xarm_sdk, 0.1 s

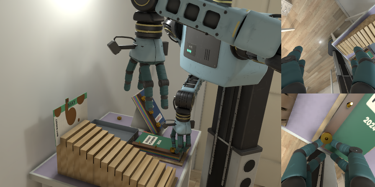R 82 -98 59, -1 0 -100, -16 -99 0, 15, tips 20 -18 132, 19 13 131, -19 13 131, -19 -13 131. L 415 220 443, 0 0 -100, 0 -100 0, 112, tips 19 66 131, 19 -66 131, -19 -66 131, -19 66 131. Base. Camera 681 778 663, -39 -86 -33, -92 40 6
right.set_servo_cartesian([81.8, -98.3, 58.6, 179.8, 0.4, -9.3])
right.set_gripper_position(111)
right.move_thumb(20.3, -17.9, 132.1)
right.move_index(18.6, 12.9, 130.9)
right.move_middle(-18.6, 13.1, 131.1)
right.move_ring(-18.6, -13.4, 131.1)
left.set_servo_cartesian([414.7, 219.5, 443.2, 180.0, 0.1, 0.0])
left.set_gripper_position(850)
left.move_thumb(18.6, 66.1, 131.0)
left.move_index(18.6, -66.1, 131.0)
left.move_middle(-18.6, -66.1, 131.0)
left.move_ring(-18.6, 66.1, 131.0)
base.move(0.0, 0.0, 0.0)

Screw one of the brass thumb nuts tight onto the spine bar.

right.set_servo_cartesian([83.3, -97.6, 58.6, 179.7, 0.4, -15.0])
right.set_gripper_position(0)
right.move_thumb(19.9, -11.2, 130.3)
right.move_index(18.6, 13.2, 131.0)
right.move_middle(-18.6, 13.5, 131.2)
right.move_ring(-18.6, -13.6, 131.5)
left.set_servo_cartesian([414.8, 219.1, 443.2, 180.1, 0.1, 0.0])
base.move(0.1, -0.1, 0.0)
